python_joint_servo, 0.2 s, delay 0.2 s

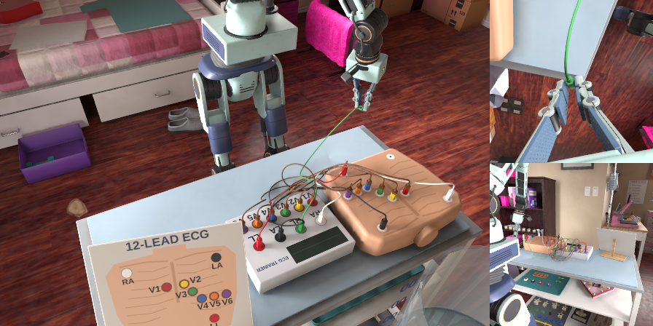R joints 7 38 32 114 -7 34 84, 424 211 172, -10 24 -97, -87 -50 -4, 13. Torso joints 421. Base. Camera 1157 -542 860, -65 31 -69, 43 90 0
arm.servo_j([0.127, 0.658, 0.557, 1.988, -0.115, 0.589, 1.474])
arm.gripper.move(0.013)
torso.move(0.421)
base.move(0.000, 0.000, 0.000)

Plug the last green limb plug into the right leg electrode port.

arm.servo_j([-0.122, 0.631, 0.422, 1.837, -0.320, 0.780, 1.576])
arm.gripper.move(0.000)
